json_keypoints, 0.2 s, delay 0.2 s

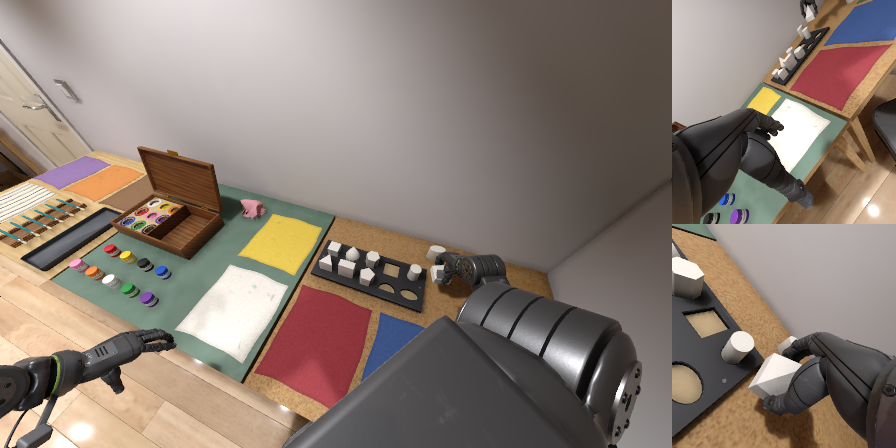R 250 -532 874, 0 0 -100, 77 -63 0, 45, tips 12 10 105, 20 67 105, 5 67 105, -9 36 47, -18 35 43. L 422 222 962, 0 0 -100, -34 94 0, 81, tips 13 10 103, 18 -89 104, 3 -90 105, -11 -90 102, -24 -88 86. Base. Camera 118 -44 1495, 58 -38 -72, -55 -84 0
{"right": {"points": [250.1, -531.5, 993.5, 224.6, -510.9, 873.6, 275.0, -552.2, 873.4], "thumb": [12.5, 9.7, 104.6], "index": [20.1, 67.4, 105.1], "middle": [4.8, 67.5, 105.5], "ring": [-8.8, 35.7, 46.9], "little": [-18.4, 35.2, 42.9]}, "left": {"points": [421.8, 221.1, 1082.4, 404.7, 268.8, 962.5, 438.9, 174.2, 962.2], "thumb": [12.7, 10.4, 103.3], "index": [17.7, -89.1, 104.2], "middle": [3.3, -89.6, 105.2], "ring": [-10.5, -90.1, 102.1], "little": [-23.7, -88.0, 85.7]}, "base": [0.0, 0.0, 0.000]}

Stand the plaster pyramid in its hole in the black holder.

{"right": {"points": [325.6, -484.1, 994.9, 308.1, -465.2, 875.1, 341.5, -502.8, 874.8], "thumb": [13.8, 25.5, 102.6], "index": [19.6, 59.6, 104.2], "middle": [4.5, 59.5, 104.0], "ring": [-8.9, 35.8, 46.7], "little": [-18.0, 35.3, 43.0]}, "left": {"points": [421.9, 221.3, 1082.2, 404.7, 268.9, 962.4, 439.0, 174.3, 962.1], "thumb": [12.6, 10.3, 103.3], "index": [17.7, -89.0, 104.3], "middle": [3.3, -89.5, 105.3], "little": [-23.7, -87.9, 85.7]}, "base": [0.0, 0.1, 0.000]}
